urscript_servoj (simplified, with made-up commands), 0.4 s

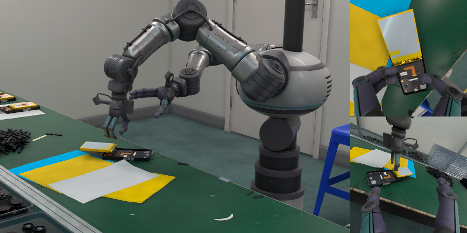R joints 97 4 73 103 1 32 -14, 331 186 852, 42 87 -24, 86 -30 41, 83, tips 0 -50 96, 8 49 97, -8 49 97. L joints 129 -9 -47 98 54 -55 21, 344 327 801, 9 0 -100, -8 -100 0, 30, tips 0 21 84, 8 -20 85, -8 -20 85. Torso joints 159. Camera -249 1470 1183, 35 -90 -25, -93 -36 1
right: servoj([1.6850, 0.0698, 1.2685, 1.7917, 0.0180, 0.5535, -0.2412])
right: rq_move(0)
right: set_thumb([0.000, -0.050, 0.096])
right: set_index([0.008, 0.049, 0.097])
right: set_middle([-0.008, 0.049, 0.097])
left: servoj([2.2546, -0.1504, -0.8134, 1.7116, 0.9474, -0.9553, 0.3702])
left: rq_move(164)
left: set_thumb([0.000, 0.021, 0.084])
left: set_index([0.008, -0.020, 0.085])
left: set_middle([-0.008, -0.020, 0.085])
set_torso([0.159])

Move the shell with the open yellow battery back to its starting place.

right: servoj([1.6841, 0.0687, 1.2686, 1.7897, 0.0170, 0.5522, -0.2413])
left: servoj([2.1903, -0.1757, -0.8599, 1.6402, 0.9933, -0.9852, 0.6951])
left: rq_move(162)
left: set_index([0.008, -0.021, 0.085])
